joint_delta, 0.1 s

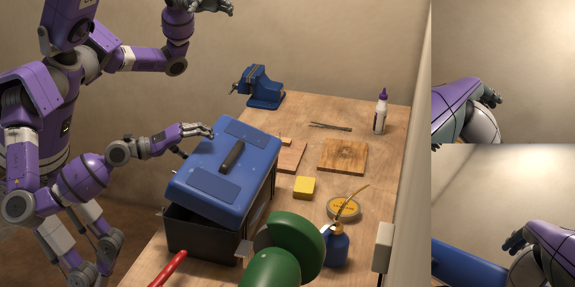R joints 48 44 -20 124 -152 26 -144, 563 -113 229, 68 53 -51, 52 14 84, 86, tips 15 -4 124, 21 97 126, 4 97 125, -12 98 122. L joints 78 52 6 123 73 -68 98, 476 212 509, 39 -92 -5, -92 -38 -11, 96, tips 15 12 123, 21 -106 124, 4 -106 125, -13 -107 122. Torso joints 435. Camera 1086 -1348 1008, -31 81 -50, 94 35 -2

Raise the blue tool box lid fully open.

R550453526496494597544485t498505501i500500500m500500500r500500500 L500500500500500500500500
